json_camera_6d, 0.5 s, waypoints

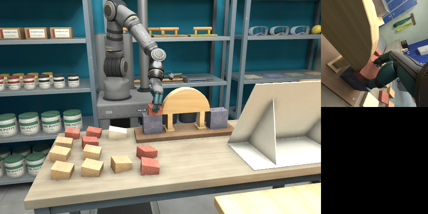R -23 2 995, -22 95 23, 17 27 -95, 45, tips 12 7 104, 18 65 105, 4 65 105. Base. Camera 423, -1 -95 -30
{"arm": {"position": [-0.023, 0.002, 0.995], "rotation": [0.961, 0.164, 0.222, 0.173, 0.271, -0.947], "gripper": 0.045, "thumb": [0.012, 0.007, 0.104], "index": [0.018, 0.065, 0.105], "middle": [0.004, 0.065, 0.105]}, "base": [0.000, 0.000, 0.000]}

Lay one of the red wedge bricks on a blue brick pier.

{"arm": {"position": [-0.030, -0.024, 0.986], "rotation": [0.960, 0.160, 0.229, 0.181, 0.271, -0.945], "gripper": 0.057, "thumb": [0.012, 0.002, 0.104], "index": [0.018, 0.073, 0.105], "middle": [0.004, 0.073, 0.105]}, "base": [0.000, 0.000, 0.000]}
